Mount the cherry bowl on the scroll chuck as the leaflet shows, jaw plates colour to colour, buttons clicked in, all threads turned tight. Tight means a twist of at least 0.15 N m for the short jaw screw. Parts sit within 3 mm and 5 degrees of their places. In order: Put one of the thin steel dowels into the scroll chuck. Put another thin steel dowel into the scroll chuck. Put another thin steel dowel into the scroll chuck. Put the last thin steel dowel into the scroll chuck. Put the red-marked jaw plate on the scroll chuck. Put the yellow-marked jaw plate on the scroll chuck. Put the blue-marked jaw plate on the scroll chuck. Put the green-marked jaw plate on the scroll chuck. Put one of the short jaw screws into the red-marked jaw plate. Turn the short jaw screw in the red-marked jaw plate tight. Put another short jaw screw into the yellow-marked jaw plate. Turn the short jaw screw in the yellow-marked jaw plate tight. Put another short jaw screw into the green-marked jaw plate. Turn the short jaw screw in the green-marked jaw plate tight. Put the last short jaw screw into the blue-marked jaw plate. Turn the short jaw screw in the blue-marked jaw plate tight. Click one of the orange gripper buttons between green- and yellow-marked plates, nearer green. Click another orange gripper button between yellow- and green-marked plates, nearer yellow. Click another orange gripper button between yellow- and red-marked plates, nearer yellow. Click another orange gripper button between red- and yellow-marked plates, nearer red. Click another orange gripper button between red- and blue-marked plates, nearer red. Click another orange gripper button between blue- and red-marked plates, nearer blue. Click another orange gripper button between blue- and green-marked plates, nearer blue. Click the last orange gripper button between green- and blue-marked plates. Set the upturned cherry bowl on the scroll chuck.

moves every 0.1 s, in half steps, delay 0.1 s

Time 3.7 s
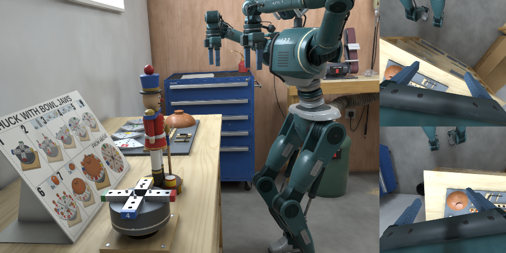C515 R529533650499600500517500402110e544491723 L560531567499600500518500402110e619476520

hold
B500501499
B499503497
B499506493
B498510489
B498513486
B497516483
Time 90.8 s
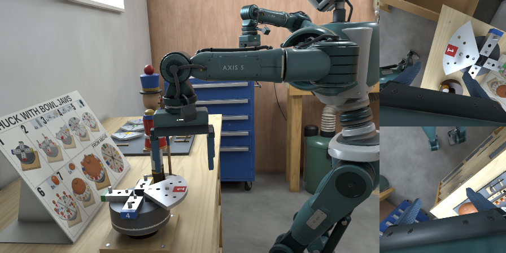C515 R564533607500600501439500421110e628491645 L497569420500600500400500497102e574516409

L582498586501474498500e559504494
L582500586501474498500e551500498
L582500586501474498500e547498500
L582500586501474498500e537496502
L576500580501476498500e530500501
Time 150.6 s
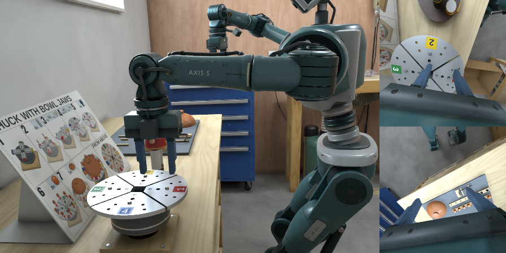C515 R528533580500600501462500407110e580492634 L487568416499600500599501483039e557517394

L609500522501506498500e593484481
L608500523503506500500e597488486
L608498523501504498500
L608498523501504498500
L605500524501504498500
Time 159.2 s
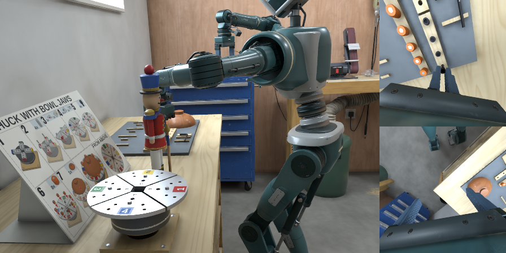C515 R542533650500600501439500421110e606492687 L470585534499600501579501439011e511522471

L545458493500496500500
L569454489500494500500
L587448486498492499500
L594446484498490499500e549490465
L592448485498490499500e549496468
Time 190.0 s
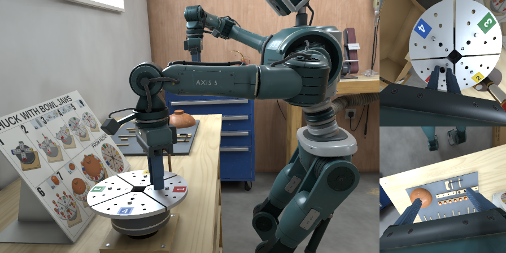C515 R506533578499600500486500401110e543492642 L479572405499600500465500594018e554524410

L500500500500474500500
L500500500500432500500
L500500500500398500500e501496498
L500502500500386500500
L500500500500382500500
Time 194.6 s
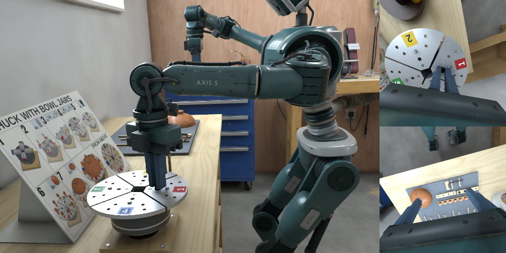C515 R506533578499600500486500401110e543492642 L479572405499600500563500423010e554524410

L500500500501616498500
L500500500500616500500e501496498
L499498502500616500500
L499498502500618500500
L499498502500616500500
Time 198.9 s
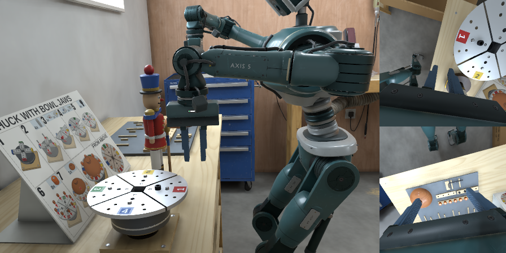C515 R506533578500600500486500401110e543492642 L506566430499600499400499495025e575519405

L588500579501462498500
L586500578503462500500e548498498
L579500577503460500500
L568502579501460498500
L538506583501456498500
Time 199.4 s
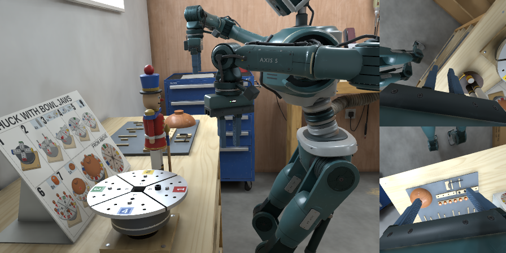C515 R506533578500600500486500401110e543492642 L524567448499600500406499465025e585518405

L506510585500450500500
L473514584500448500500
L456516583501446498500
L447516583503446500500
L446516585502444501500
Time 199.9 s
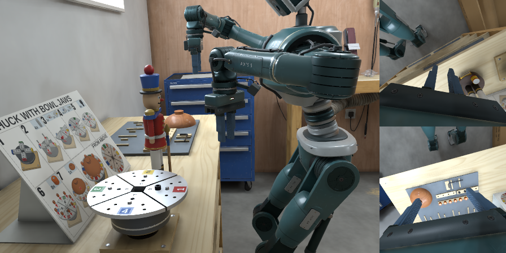C515 R506533578499600501486500401110e543492642 L517570472499600500435499424025e560522408

L447516583502444501500
L446516582500444500500e395516556
L447514581500446500500
L446514582502446501500
L446516582502446501500
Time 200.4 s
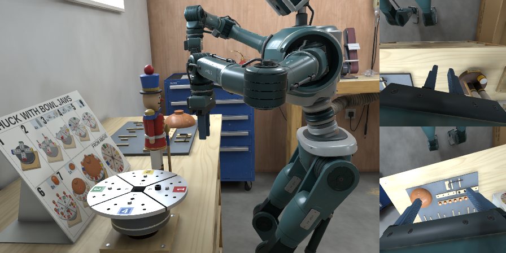C515 R506533578499600501486500401110e543492642 L504574492499600500474500403025e533527423

L446516582502446501500
L449516582500446503500
L449516582500444503500
L446516582502444501500
L446516582502446501500
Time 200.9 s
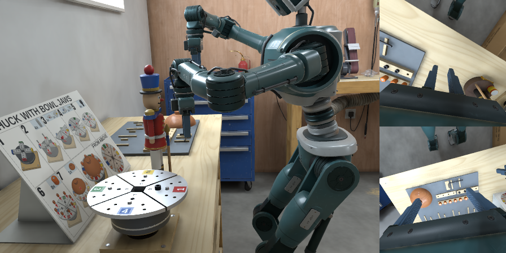C515 R506533578499600501486500401110e543492642 L490578513499600500523500403025e517532443

L446516582502446501500
L446514582502446501500e465504587
L446514582502446501500e470500587
L448514579502448501500
L453514570502454501500
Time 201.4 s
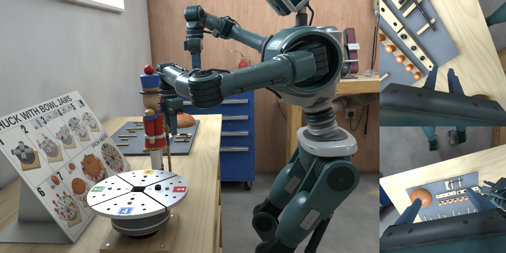C515 R506533578499600501486500401110e543492642 L477582534499600500565501424025e508534466

L460514558502460501500
L474522538502474501500
L485528521502486501500
L494526508
L497516503
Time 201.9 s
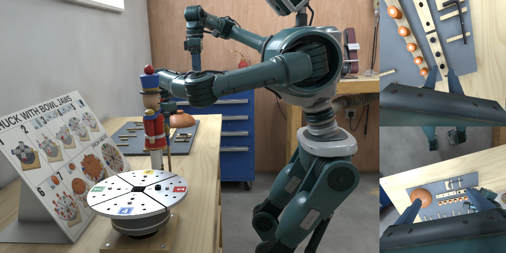C515 R506533578499600500486500401110e543492642 L470588544499600501580501440025e507536477

L500508500499500502500
hold
L500500500500500500500
hold
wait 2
L500512497
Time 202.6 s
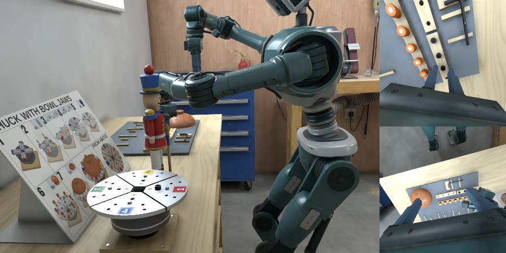C515 R506533578499600500486500401110e543492642 L470589544499600500580501440025e507537477

L499524494
L499524494
L498516499
hold
hold
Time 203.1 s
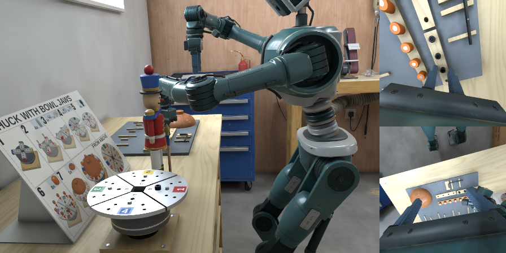C515 R506533578499600500486500401110e543492642 L470593543499600500580501440025e507539477

hold
L500500500500500500475
hold
hold
hold
hold
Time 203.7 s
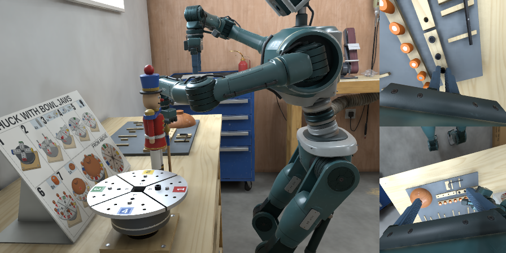C515 R506533578499600500486500401110e543492642 L470593543499600500580501440011e507539477

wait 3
L500484500
L501466498
L503452497500498500500
L508452491500496500500e496472486
L518462471500490500500
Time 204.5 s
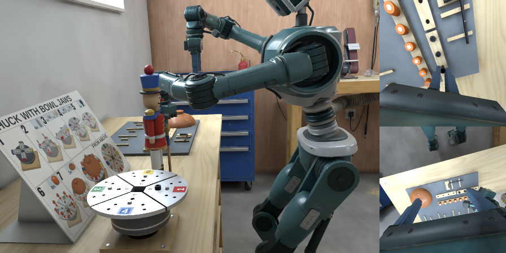C515 R506533578499600500486500401110e543492642 L471586543498600500580501441011e507535476

L530476447500482500500
L545484426500474500500
L555486411498468499500
L560486402500466497500
L561484400500466497500
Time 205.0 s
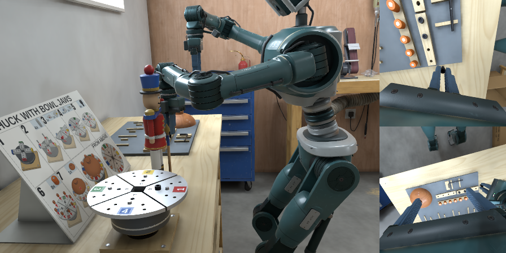C515 R506533578500600500486500401110e543492642 L483580523498600500592502461011e512535454

L561484400501466498500
L561484400500464500500e558486400
L563484401498464499500
L563484401498464499500
L562484399500464497500
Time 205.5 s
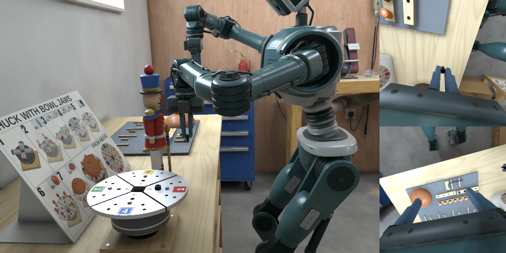C515 R506533578500600500486500401110e543492642 L499576498498600500600502492011e528532429

L562484399500466497500
L561484400500474497500
L561484400498480499500
L560484402500474500500
L561484400500466500500
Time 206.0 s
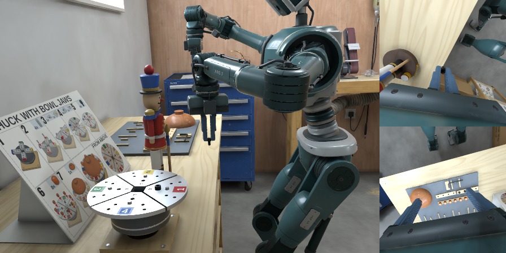C515 R506533578500600500486500401110e543492642 L513572474498600500599502514011e557524409

L563484401501458498500
L563484401500454497500
L560484402498456499500e647462497
L561484400498460499500e642470513
L561484400500464500500
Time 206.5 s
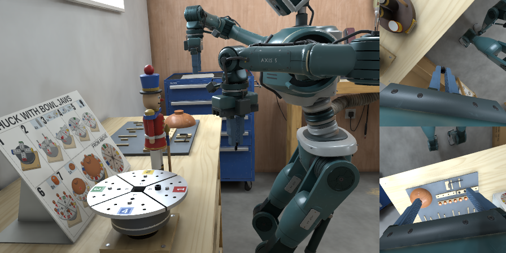C515 R506533578500600500486500401110e543492642 L531567446499600500585501552011e595513406

L561484400500464500500
L560484402500464500500
L557484405498466499500e586492540
L544486415498470499500
L525488428498474499500
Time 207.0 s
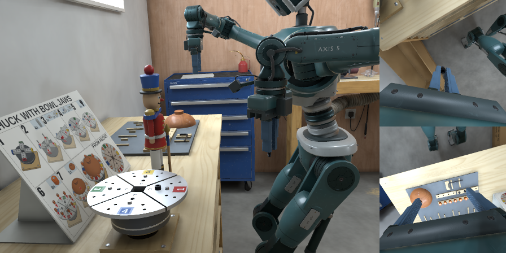C515 R506533578500600500486500401110e543492642 L545564423499600500568501574011e621509416

L488492451498480499500
L450496472500486500500
L415498490500490500500
L393500501500492500500e392514455
L384502506498494499500e378522460
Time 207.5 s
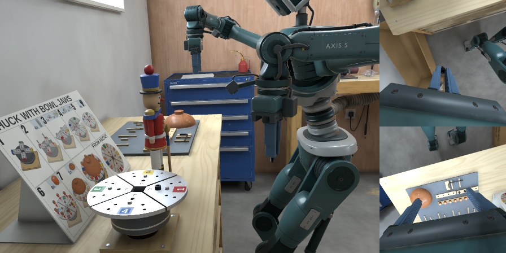C515 R506533578499600500486500401110e543492642 L535562414499600500556500583011e607509409

L381502506497496500500e378530470
L381500506499496502500
L381500506
L384502506499496502500
L383502507499494502500
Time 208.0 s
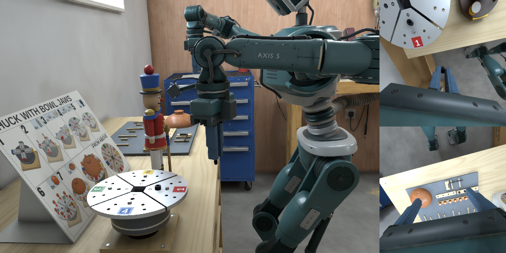C515 R506533578499600500486500401110e543491642 L504562416500600500553500585011e575518405

L383502505499492502500
L385504504499492502500
L398504505499494502500
L417504504499496502500
L445514501
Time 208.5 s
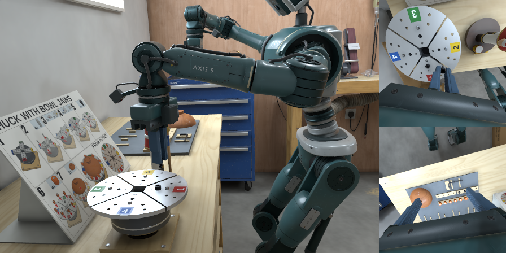C515 R506533578499600500486500401110e543491642 L476563417500600500547500588011e547526413

L472524500
L490524497
L497516497
hold
hold
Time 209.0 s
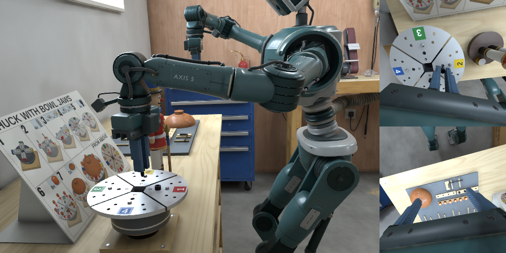C515 R506533578499600500486500401110e543491642 L470568417499600500547501588011e544527415

hold
L500500500
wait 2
L501502498
L501506498
L500506500
L500506500
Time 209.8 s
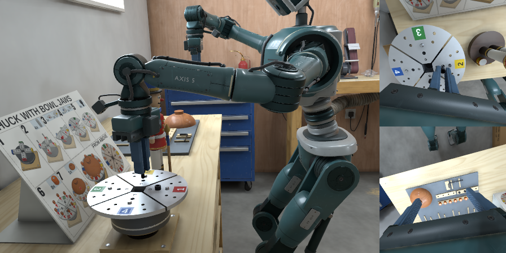C515 R506533578499600500486500401110e543491642 L470569417499600500547501588011e544527415

L500508500
L500510500
L500510500
L500510500
L500510500
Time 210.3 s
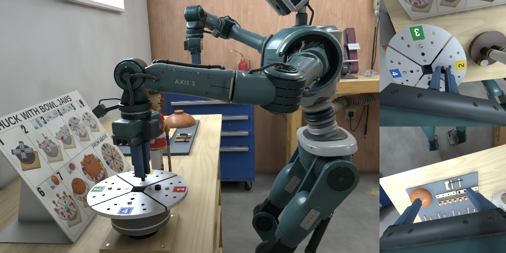C515 R506533578499600500486500401110e543491642 L470571417499600500547501588011e545528415

L500508500
L500506500
hold
hold
L500502500500544500500
L500502500500590500500e501496498
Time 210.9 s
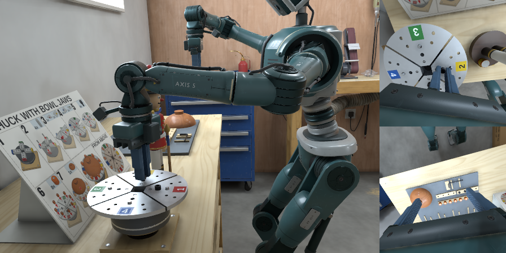C515 R506533578499600500486500401110e543491642 L470572417499600500549501587011e545528415

L500502500500612500500
L500502500501614498500
L500502500501616498500
L502502501500616500500
L502502501500616500500e503490497
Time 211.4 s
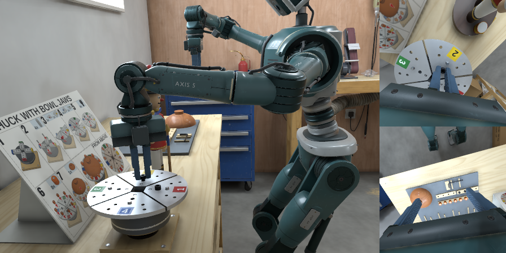C515 R506533578499600500486500401110e543492642 L470572417499600500600501496011e545528415

L502502501498614499500
L502502501500614497500
L502502501500614497500
L502502501501614498500
L502502501501616498500
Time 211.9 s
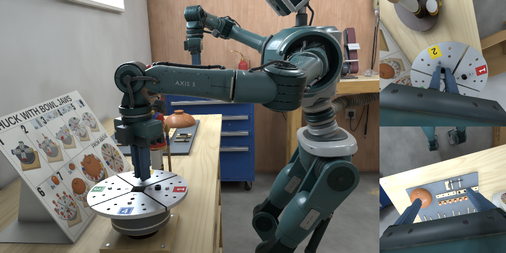C515 R506533578499600500486500401110e543492642 L470572417499600499558500418011e545527415

L503502500501614498500
L503502500501614498500
L503500500498614499500
L503500500498616499500
L503500500500616497500e500494500
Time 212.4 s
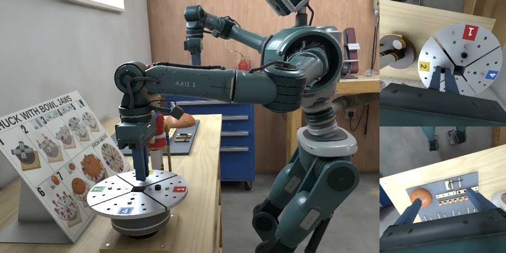C515 R506533578500600500486500401110e543492642 L470572417499600499451499413011e545527415

L503500500501614498500
L501500498501614498500
L501500498500616500500
L501500498498614499500
L501500498498614499500
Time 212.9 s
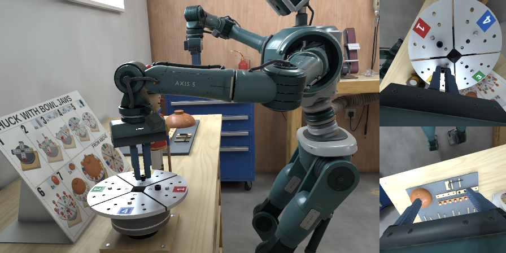C515 R506533578499600500486500401110e543492642 L470572417499600500400499497011e545527415

L501500498500614500500e501494498
L501500498500616500500
L501500498500614500500
L501500498500612500500
L500500500500592500500
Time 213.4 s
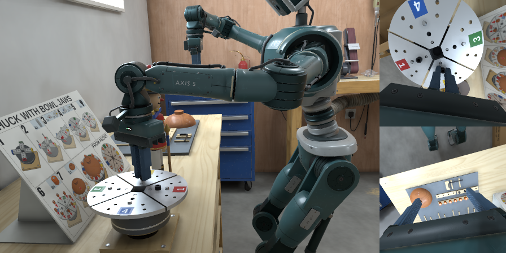C515 R506533578499600500486500401110e543492642 L470572417499600500437500577011e545526414

L500500500500568500510
L500500500500536500507
L500500500500514500500
hold
L500500500500492500500
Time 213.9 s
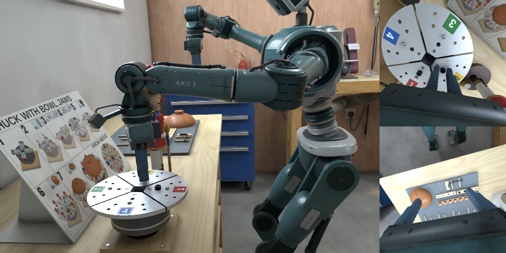C515 R506533578499600500486500401110e543492642 L470572417499600500474500597018e545526414

L500500500500452500500
L500500500500410500500
L500500500500390500500e497498500
L500500500500386500500
L500498500500384500500
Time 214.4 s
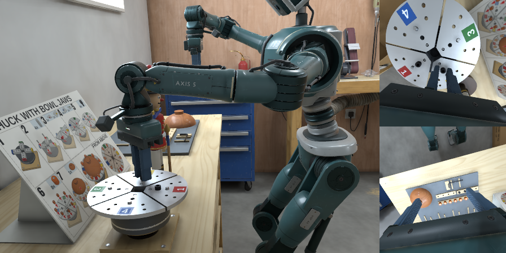C515 R506533578499600500486500401110e543492642 L470572417499600500422500563018e545526415

L500500500500382500500
L500500500500382500500e501494498
L500500500500384500500
L500498500500384500500
L500500500500382500500
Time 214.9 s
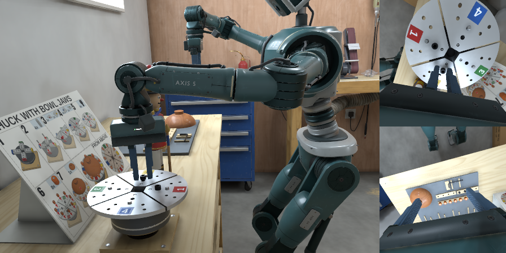C515 R506533578499600500486500401110e543492642 L470572417499600500406499465018e545526415

L500500500500382500500
L500500500500384500500
L500500500500384500500
L500500500500384500500
L500500500500384500500
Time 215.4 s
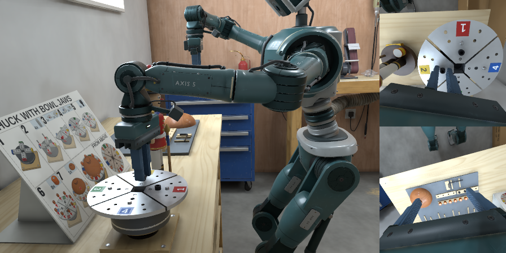C515 R506533578499600500486500401110e543492642 L470572417499600500483500401018e545527415

L500500500500384500500e497496500
L500500500500382500500
L500500500499384502500
L500500500500384500500
L500500500500384500500
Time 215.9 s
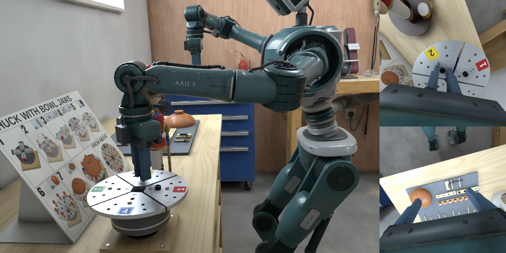C515 R506533578499600500486500401110e543492642 L470572417499600499576500435018e545527415

L500500500500384500500
L502500501500384500500
L500500500500382500500e500498500
L500500500499386502500
L500500500499402502500
